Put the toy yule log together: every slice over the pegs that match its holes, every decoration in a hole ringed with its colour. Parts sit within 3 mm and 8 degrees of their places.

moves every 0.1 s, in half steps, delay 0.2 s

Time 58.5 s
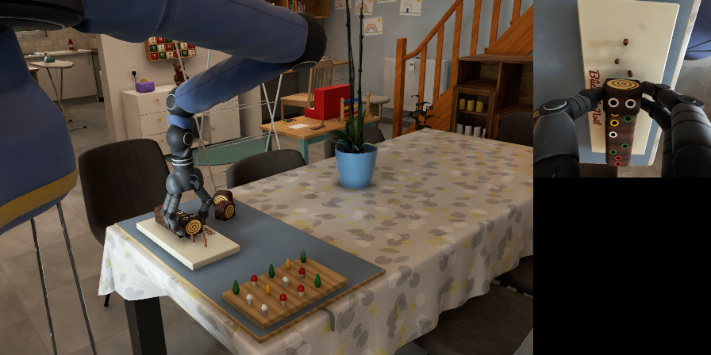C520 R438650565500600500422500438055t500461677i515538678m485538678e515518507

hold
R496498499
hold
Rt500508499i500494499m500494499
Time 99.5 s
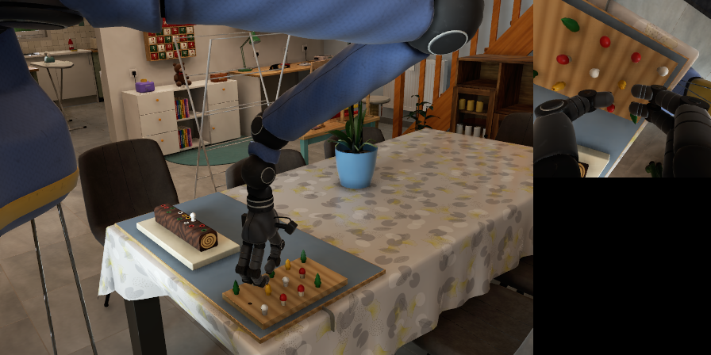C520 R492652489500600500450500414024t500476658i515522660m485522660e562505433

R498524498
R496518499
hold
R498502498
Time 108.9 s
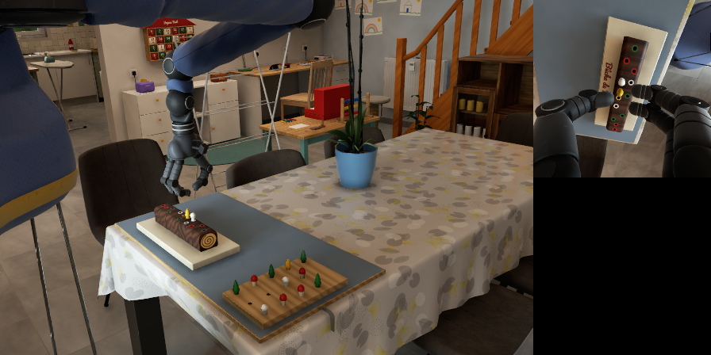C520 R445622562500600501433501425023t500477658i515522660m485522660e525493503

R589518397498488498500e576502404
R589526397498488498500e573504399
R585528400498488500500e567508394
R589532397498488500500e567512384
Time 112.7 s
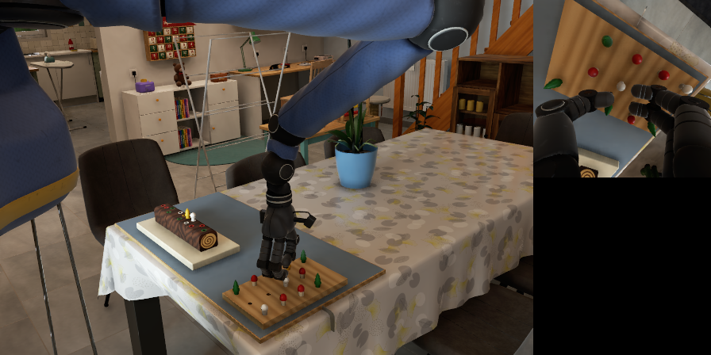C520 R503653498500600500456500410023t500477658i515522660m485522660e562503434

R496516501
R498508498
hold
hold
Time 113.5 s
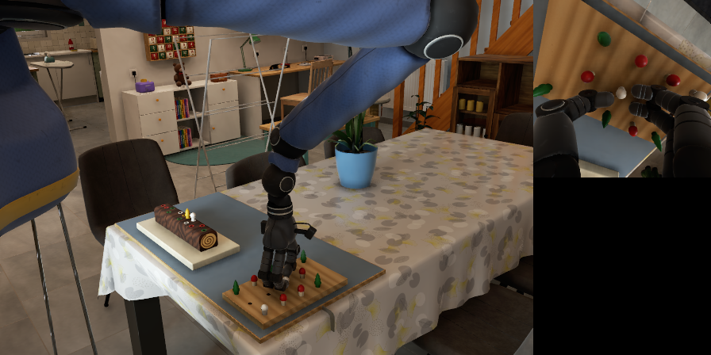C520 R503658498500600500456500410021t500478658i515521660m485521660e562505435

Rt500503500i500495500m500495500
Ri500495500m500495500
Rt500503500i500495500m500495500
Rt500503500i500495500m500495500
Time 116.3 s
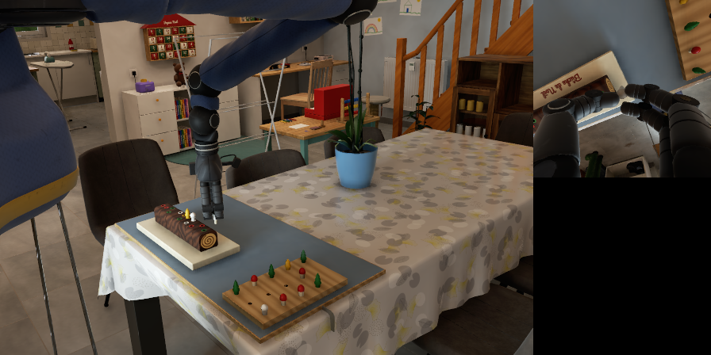C520 R454630544500600500522500403004t500484658i515513661m485509659e534492494

R409512581500470500500e415512583
R427528562502476500500e428522564
R459538537502484502500e455528536
R484532514502492502500
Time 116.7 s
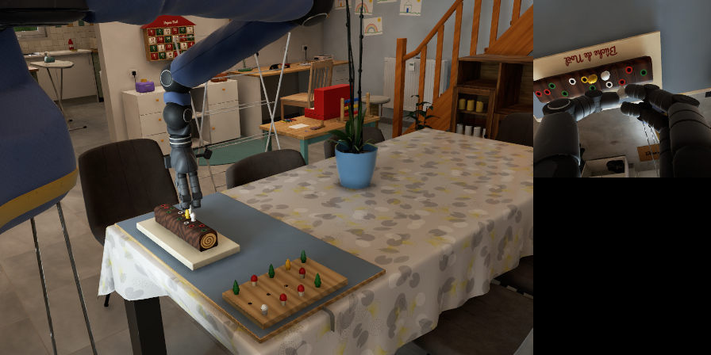C520 R436632560500600499543499410004t500484658i515513661m485509659e516494511

R498516500
hold
hold
hold
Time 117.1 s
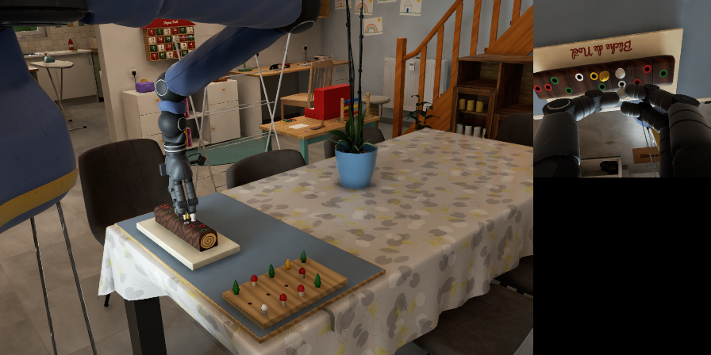C520 R434637562500600500547500412004t500484658i515513661m485509659e513497513

hold
hold
hold
hold
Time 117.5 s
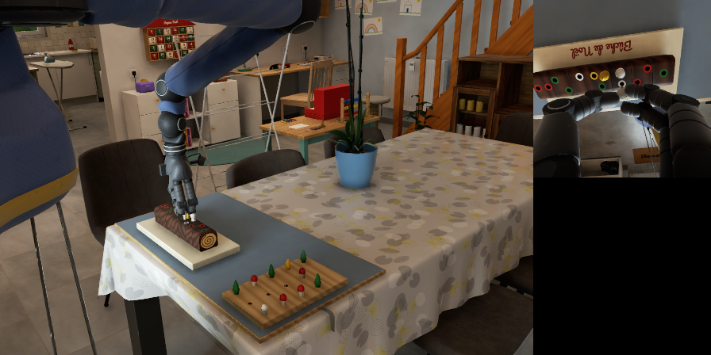C520 R434637562500600500546500411004t500484658i515513661m485509659e513497513

hold
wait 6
R500504502
R503510503
R502512500
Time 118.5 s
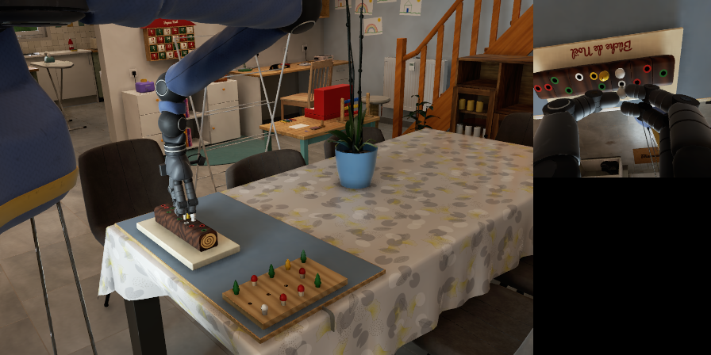C520 R434637562499600500546501411004t500484658i515513661m485509659e514497513

R498508498
R496506499
R494506499
R496508499
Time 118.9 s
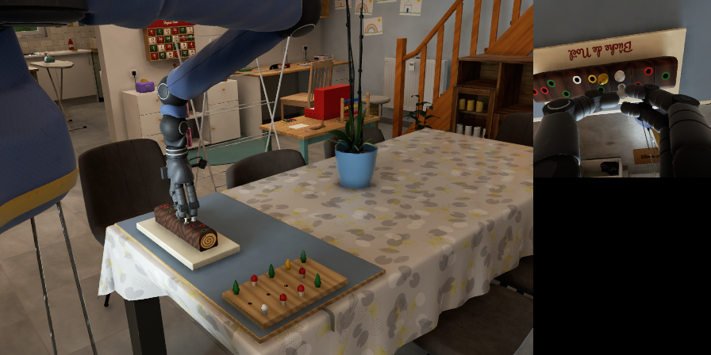C520 R434640563499600500546500411004t500484658i515513661m485509659e513499513

R496508499
R498510498
R498510498
R498506498
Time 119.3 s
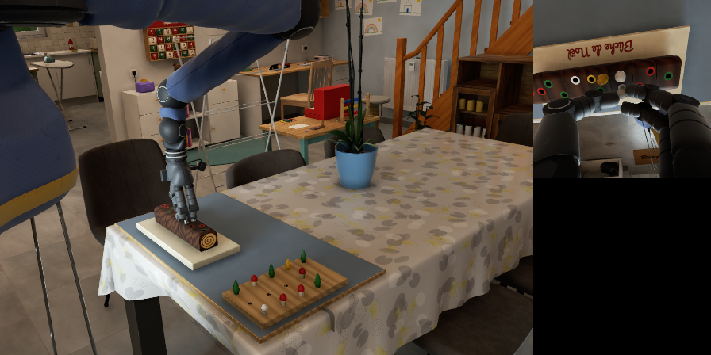C520 R434642563500600500546500411004t500484658i515513661m485509659e513501513

hold
hold
R498498498t500502500
R498500498t500501500i500499499
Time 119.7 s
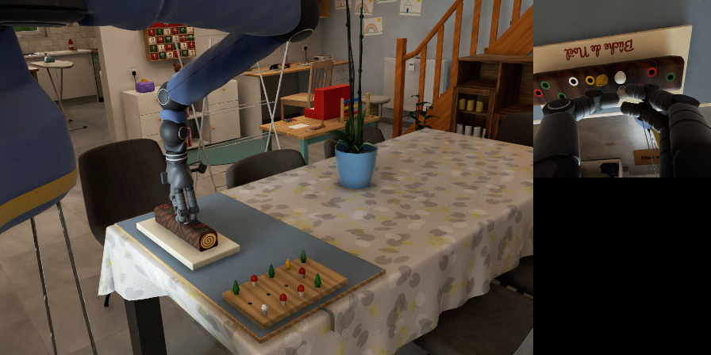C520 R434643563500600500546500411004t500484658i515513661m485509659e512501513

Rt500499500i500501500m500501500
R498496498t500498500i500502500m500503500
Rt500496500i500504500m500504500
R498490498t500495500i500505500m500505500
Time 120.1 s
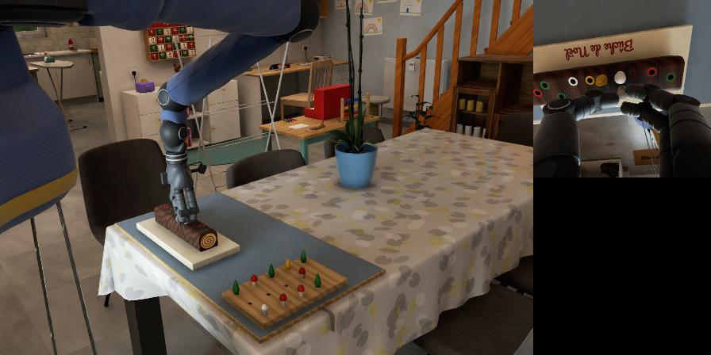C520 R434643562500600500546500411006t500483659i515514661m485510659e512502513

R496472499t500494500i500507500m500510501
R498446498m500509501
R506416489
R519398472m500503500e534434476
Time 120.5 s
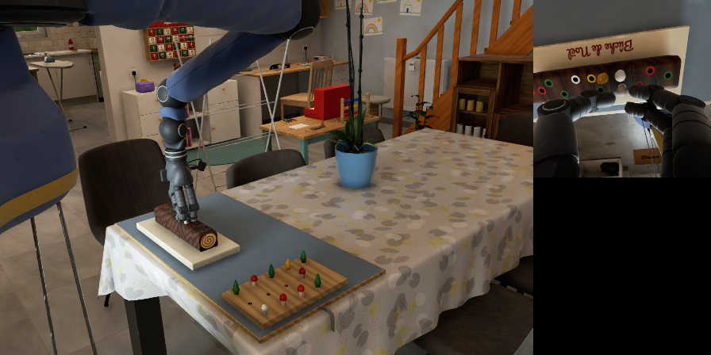C520 R434638562500600500546501411020t500477659i515521661m485519660e514498512

R543418442498498498500e556444453
R562452417m500501500e572462434
R575494400498498500500e581490417
R577520398e579510412
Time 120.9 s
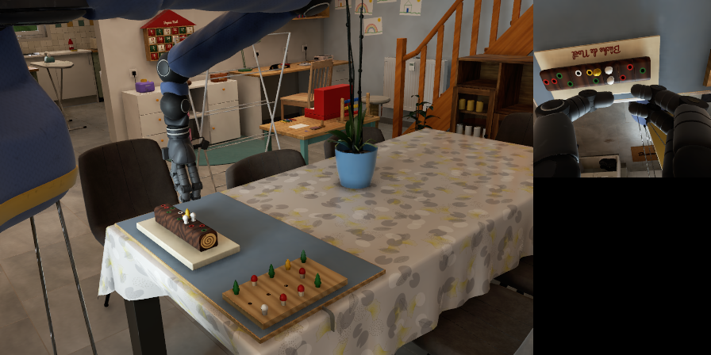C520 R442622552500600501547501412023t500476659i515522661m485522660e525486503

R573532403e570518414
R570544403498498498500e564526415
R570546403e564530407
R571546401500498500500e560526399
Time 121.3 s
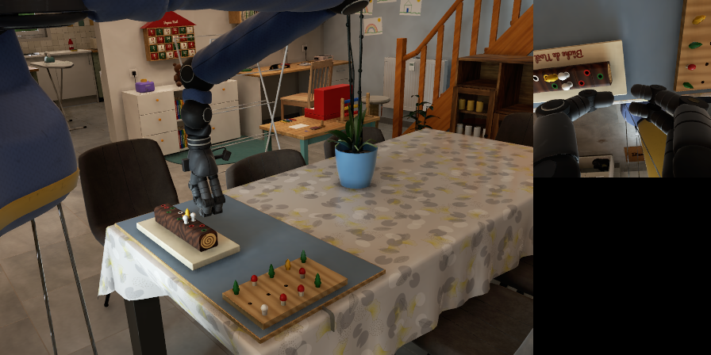C520 R458628532500600500548500412023t500476659i515522661m485522660e540489486

R571546403500498500500
R570546403
R568546406
R562544417500498500500e542534389
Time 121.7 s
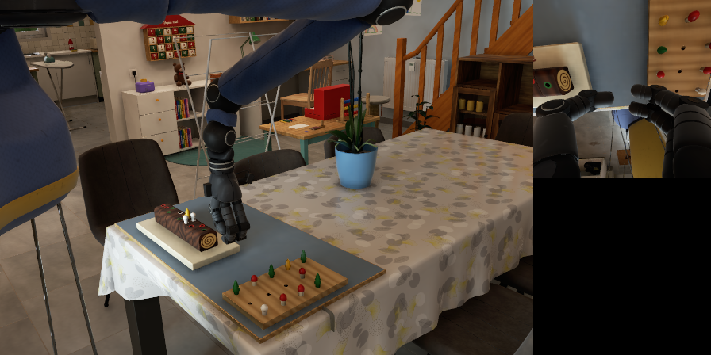C520 R474638512500600500549500413023t500476659i515522661m485522660e552495465

R544542438e531546404
R525534462
R509518486
R501504496
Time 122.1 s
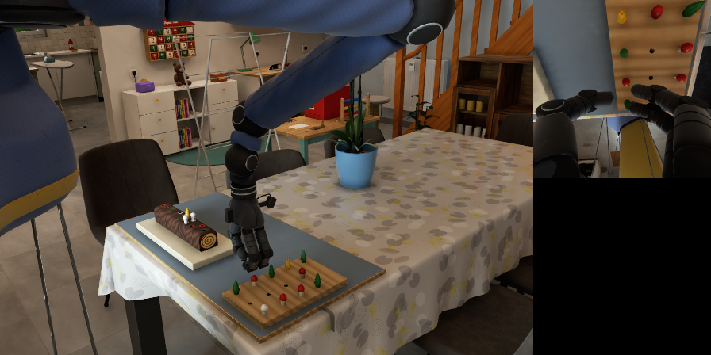C520 R484647498499600500550500413023t500476659i515522661m485522660e559502447

hold
hold
R498498498
hold
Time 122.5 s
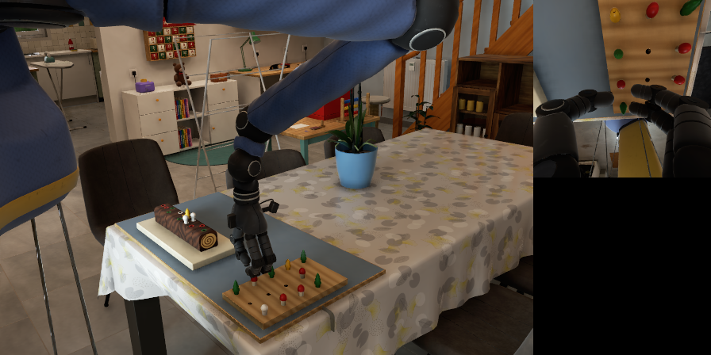C520 R484648498500600500550500413023t500476659i515522661m485522660e559503446

hold
hold
hold
hold
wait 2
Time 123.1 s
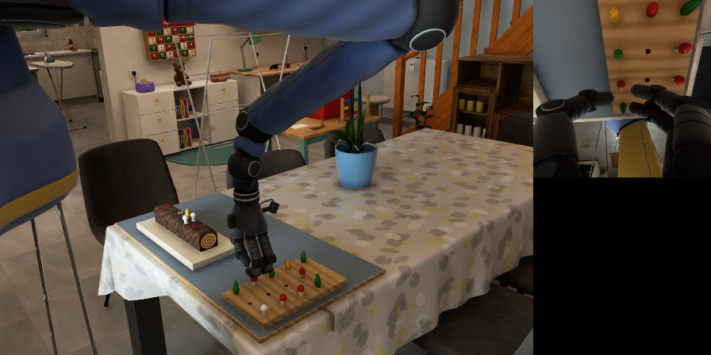C520 R484648498499600500550500413023t500476659i515522661m485522660e559503446

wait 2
R498514500
R498532502
R498536500
R498530500
R496522501
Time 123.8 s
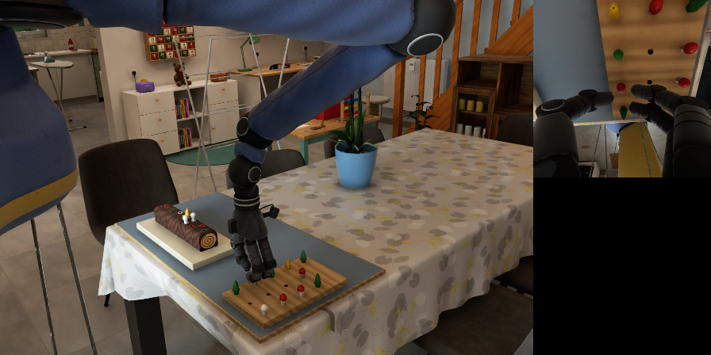C520 R484654498500600500550500413023t500476659i515522661m485522660e558506448

R498516498
R498508498
hold
hold
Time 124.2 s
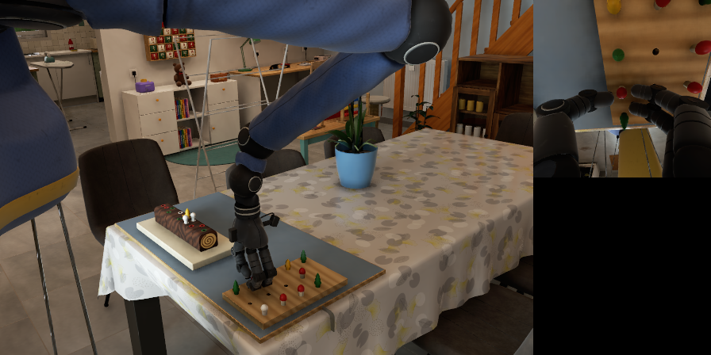C520 R484658498500600500550500413023t500476659i515522661m485522660e557509448

hold
Rt500505500i500494499m500495500
hold
Rt500505500m500495500
Rt500503500i500495500m500495500
Rt500503500i500496500m500495500
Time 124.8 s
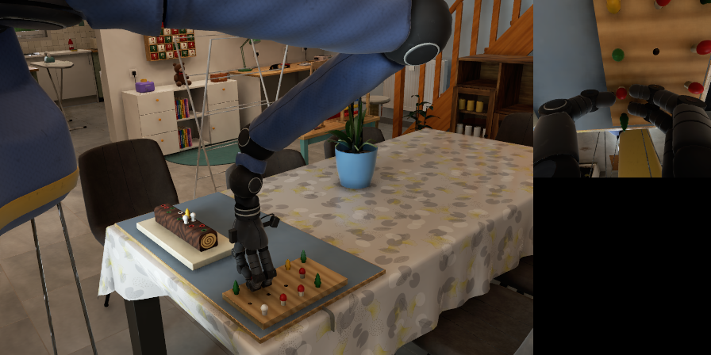C520 R484658498500600500550500413014t500481659i515517660m485518660e557509448

Rt500503500i500495500m500495500
Rt500499500i500501500m500495500
Rm500495500
Rt500500499i500499500m500498500
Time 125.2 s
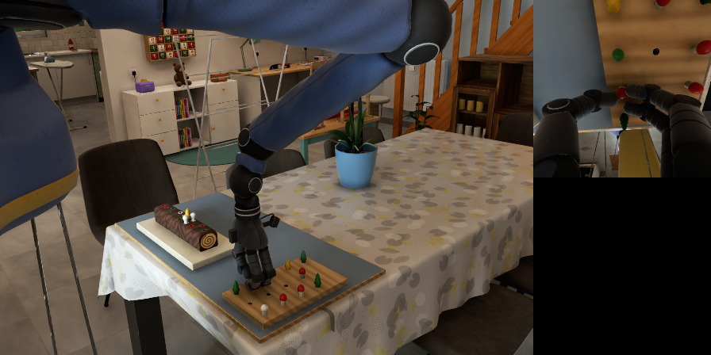C520 R484658498500600500550500413008t500483659i515514660m485512660e557509448

Rt500503498i500497499m500500499
Rt500504498i500496499m500500499
hold
R498492498t500503499
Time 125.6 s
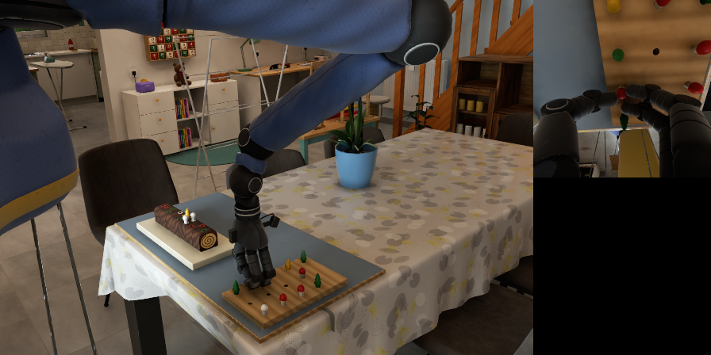C520 R484658498500600500550500413006t500483658i515514660m485509660e557509448

R498486498
R498480500i500496498
R498478500
R496462501500498500500
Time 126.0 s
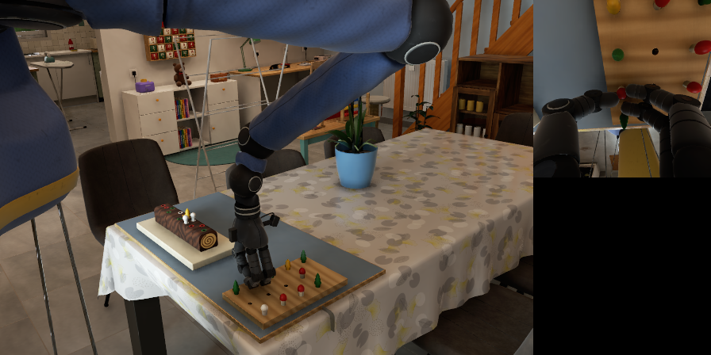C520 R484656498499600500550500413005t500484658i515514660m485509659e558508447

R493434504500494500500e505460497
R475420528500486498500
R450426562500474498500
R427446589498462498500
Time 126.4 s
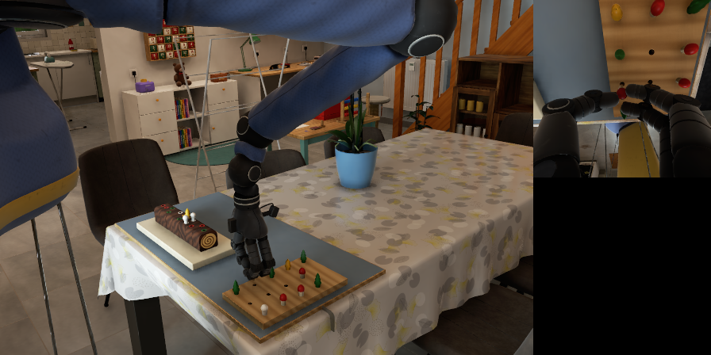C520 R484647499499600501552501415005t500484658i515514660m485509659e558501449

R420464605498458500500e448484621
R416478606498456500500e439484625
R418482605500454500500
R416484604500452500500
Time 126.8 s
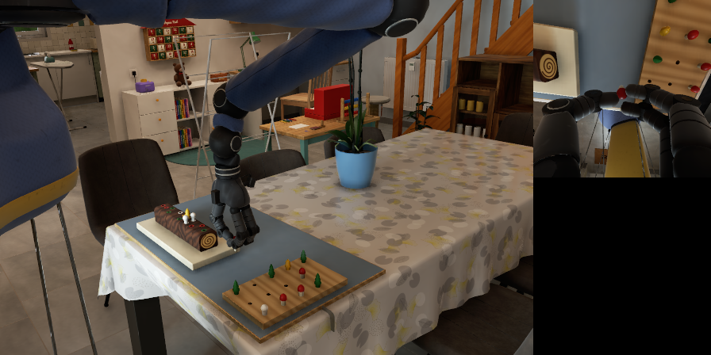C520 R469637518499600500573500432005t500484658i515514660m485509659e547496473

R417486601500454500500
R417488601502458500500
R420490603502462500500e419494593
R432498584502470500500e432494574
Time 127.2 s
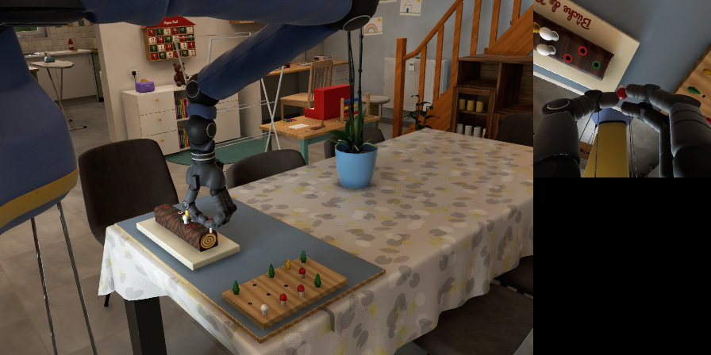C520 R453635540500600499592500460005t500484658i515514660m485509659e531495496

R455512557502480500500e453506547
R479516525502490500500e477518519
R491508508e497512503
hold
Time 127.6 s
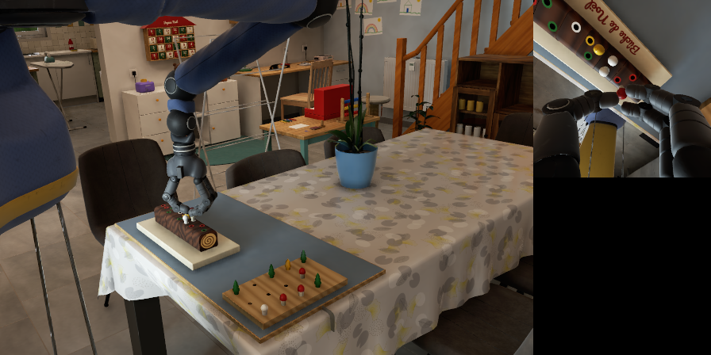C520 R440636555500600499598500478005t500484658i515514660m485509659e520496508

hold
R498498498
hold
hold
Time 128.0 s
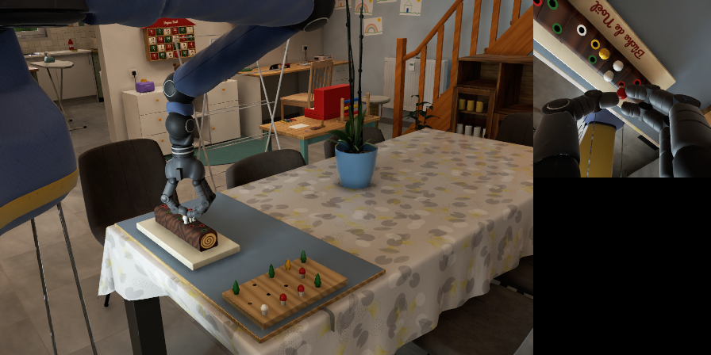C520 R440637556500600500598500479005t500484658i515514660m485509659e519496508

hold
hold
hold
hold
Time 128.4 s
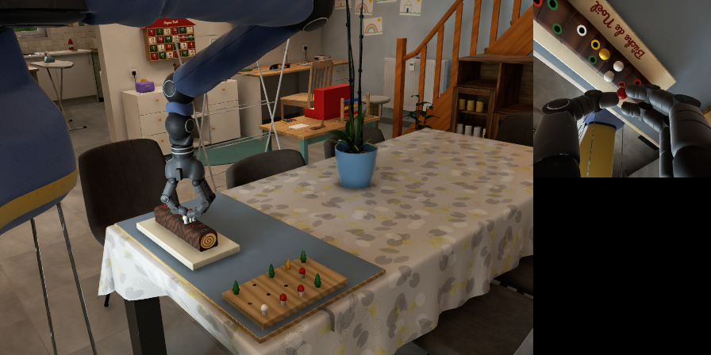C520 R440637556500600500598500479005t500484658i515514660m485509659e520496508

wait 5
R498506498
R498512500
R498512498t500502500i500495498m500499500
R498508498
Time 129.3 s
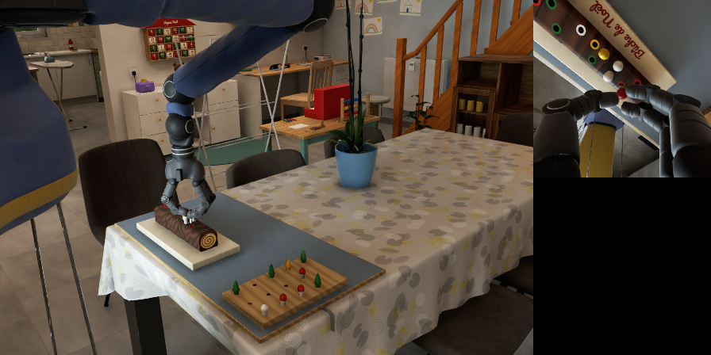C520 R440638556500600500598500479005t500484658i515514660m485509659e519497508

R495508497
R495508497
R496508499
R496508499
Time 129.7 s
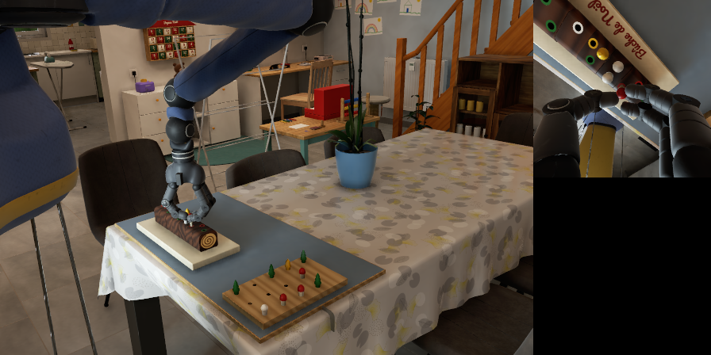C520 R440641556500600500598500479005t500484659i515513660m485508659e519499508

R496508499
R498508498
hold
R498500498
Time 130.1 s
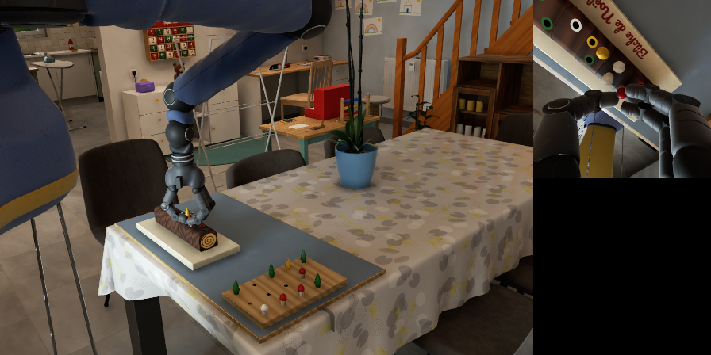C520 R440643556500600500598500479005t500484659i515513660m485508659e518500508

hold
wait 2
R498500498i500497498
Rt500501500i500499500
Rt500499500i500501500m500501500
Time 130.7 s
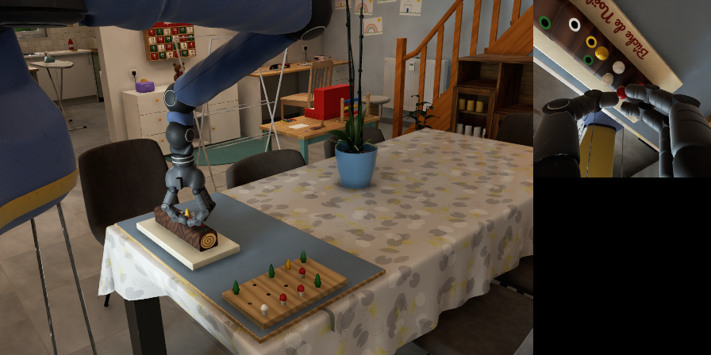C520 R440643556500600500598500479005t500484659i515513660m485508659e518500508

R498498498t500497500i500502500m500503500
R498496498t500496500i500503500m500504500
R498490498t500495500i500504500m500505500
R498468500t500494500i500507500m500511501
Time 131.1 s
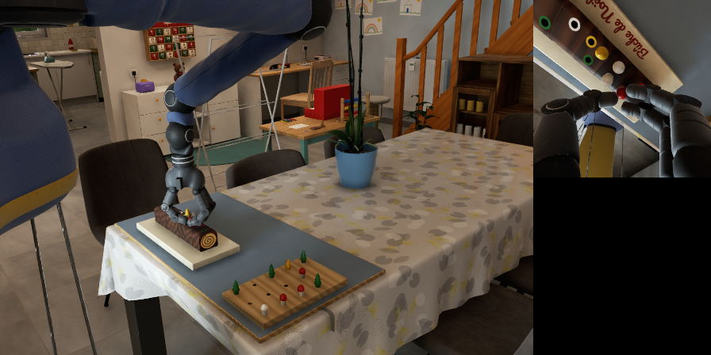C520 R440643555500600500598500479010t500481659i515516660m485511659e518500508

R499442496t500497500
R506410482500510500500i500503500
R516396460500520500500e542436465
R534420427500528500500
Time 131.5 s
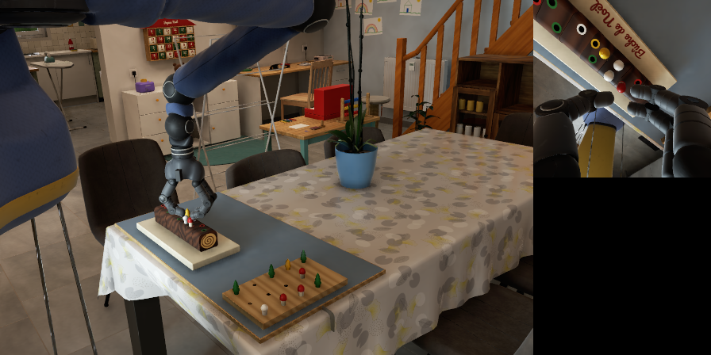C520 R440632554500600500597500476023t500476659i515522660m485521660e522494506

R548464398498532500500
R559510381498534500500
R559536381498536500500
R555550384498538500500e563536409
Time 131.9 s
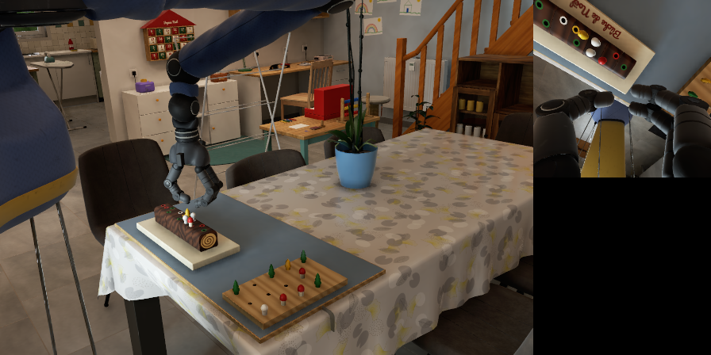C520 R450623536500600501590501456023t500476659i515522660m485522660e536489491

R554552386498538500500
R552552387498536500500
R553554384498534498500
R554554388500532498500
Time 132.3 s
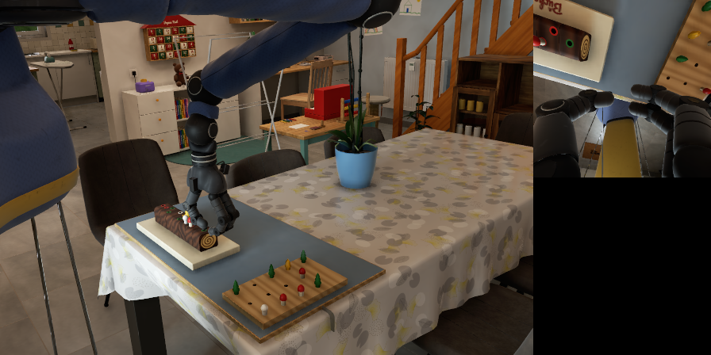C520 R462634512499600500575501434023t500476659i515522660m485522660e548497472

R550552397500528500500e544532388
R537546425500520500500e531526414
R519536455500512500500e516518450
R506522480e505512476
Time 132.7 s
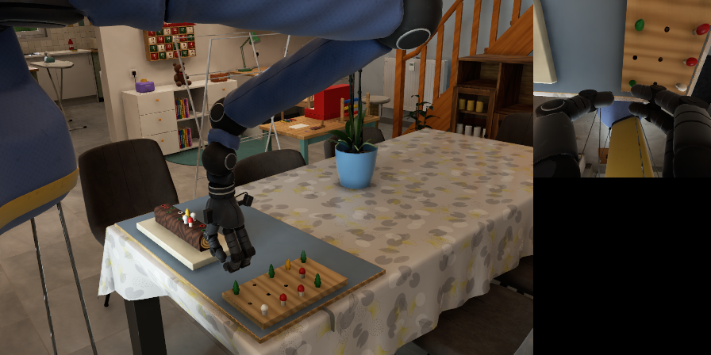C520 R473645492499600500560500420023t500476659i515522660m485522660e557504452

Re503508485
hold
hold
hold
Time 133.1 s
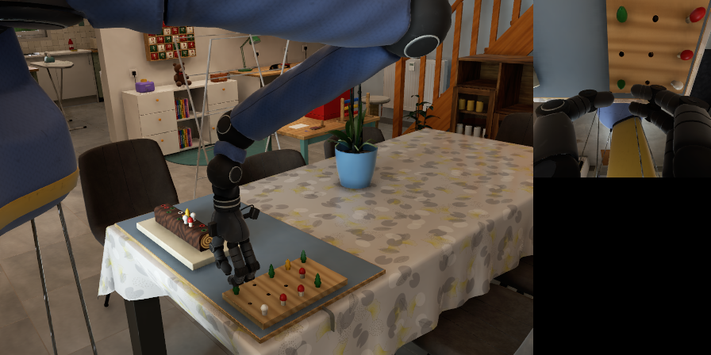C520 R474648489500600500558500419023t500476659i515522660m485522660e557506449

hold
hold
hold
hold
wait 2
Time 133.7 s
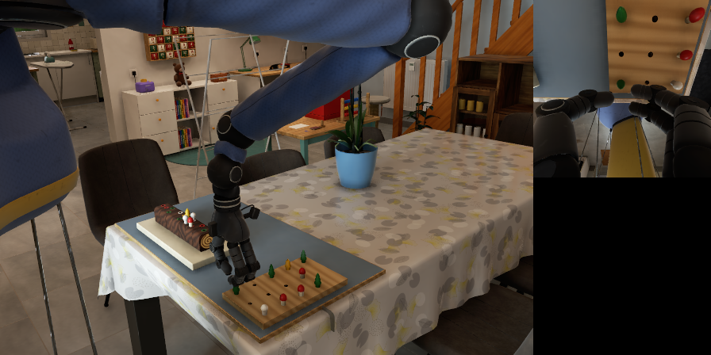C520 R474648489499600500558500419023t500476659i515522660m485522660e557506449

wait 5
R496516501
R496536501
R498540500
R498532498
R496524501
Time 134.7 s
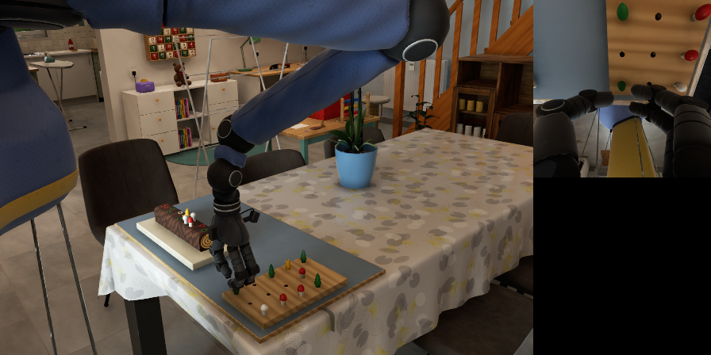C520 R474653490500600500558500419023t500476659i515522660m485522660e556510450

R496520499
R498508498
hold
hold
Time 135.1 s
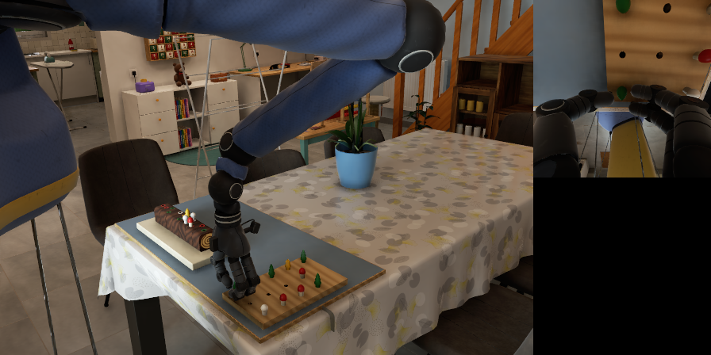C520 R474659490499600500558500419023t500476659i515522660m485522660e556513450

hold
Rt500507500i500495500m500495500
hold
Ri500495500m500495500
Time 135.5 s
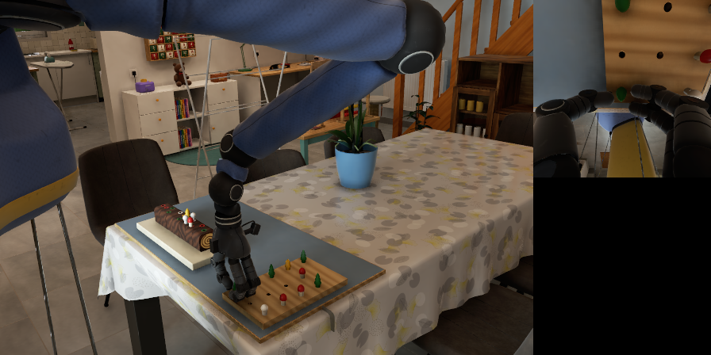C520 R474659490499600500558500419020t500478659i515521660m485521660e556512450

Rt500504500i500495500m500495500
Ri500495500m500495500
Rt500503500i500495500m500495500
Rt500498499i500500499m500495500
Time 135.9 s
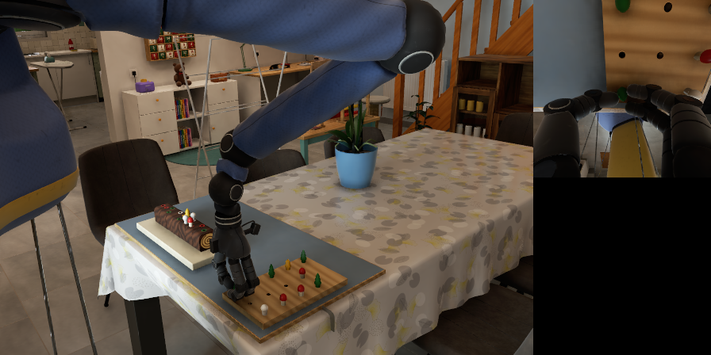C520 R474659490499600500558500419008t500484659i515515661m485514660e556512450

Rm500495500
Rt500501499i500498499m500500499
Rt500504499i500496499m500500499
Rt500505498i500496499m500500499
